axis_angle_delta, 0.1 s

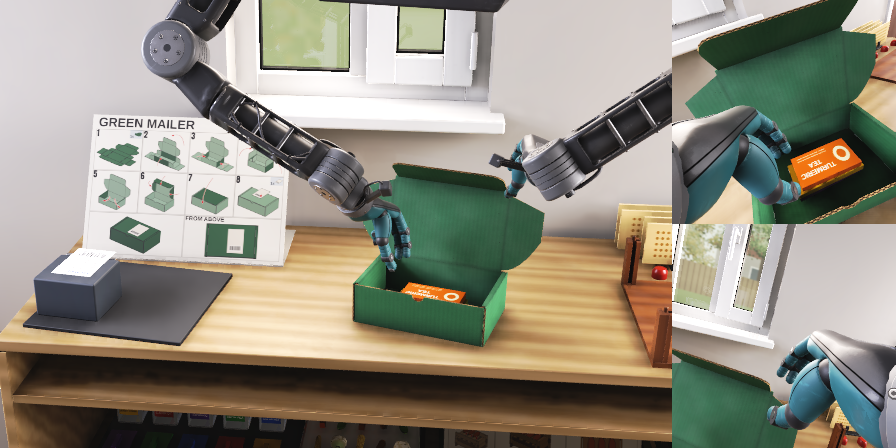R 4 -179 279, 51 39 -77, 85 -5 53, 40, tips 15 19 124, 24 74 126, 6 74 126, -10 40 66. L -29 15 117, -1 -31 -95, -100 7 -1, 41, tips 15 -19 124, 23 -74 125, 6 -77 126, -10 -41 66. Base. Camera -1631 -410 867, 88 30 -38, 32 -95 1

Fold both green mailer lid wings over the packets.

right position: 0.8 -2.2 -0.4; rotation: 0.06 1.00 -0.03 8.8; gripper: 4.0; thumb: 0.0 0.0 0.0; index: 0.0 0.0 0.0; middle: 0.0 0.0 0.0; ring: 0.0 0.1 -0.1
left position: 0.2 4.9 1.6; rotation: -0.99 0.11 0.01 2.6; gripper: 4.0; thumb: 0.0 -0.1 0.0; index: 0.0 0.0 0.0; middle: 0.0 0.2 -0.1; ring: 0.0 0.0 0.0
base: 0.0 0.0 0.0
